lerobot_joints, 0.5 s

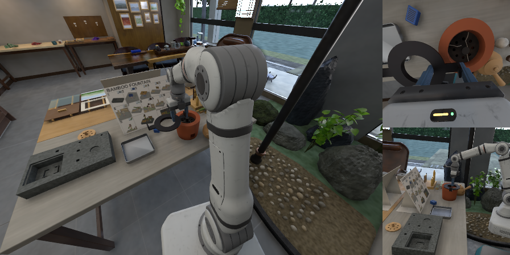R joints -5 14 100 0 65 -8, 547 43 175, 0 -1 -100, 23 -97 1, 65. Torso joints 370. Base. Camera 4 128 606, 71 -19 -68, -27 -96 0
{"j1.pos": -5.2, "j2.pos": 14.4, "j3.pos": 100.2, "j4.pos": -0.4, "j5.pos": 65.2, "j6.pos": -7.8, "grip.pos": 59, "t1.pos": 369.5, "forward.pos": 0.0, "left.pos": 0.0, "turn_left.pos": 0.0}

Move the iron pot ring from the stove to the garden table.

{"j1.pos": -20.0, "j2.pos": 12.1, "j3.pos": 108.0, "j4.pos": 0.6, "j5.pos": 59.9, "j6.pos": 6.4, "grip.pos": 50, "t1.pos": 369.7, "forward.pos": 0.0, "left.pos": 0.0, "turn_left.pos": 0.0}
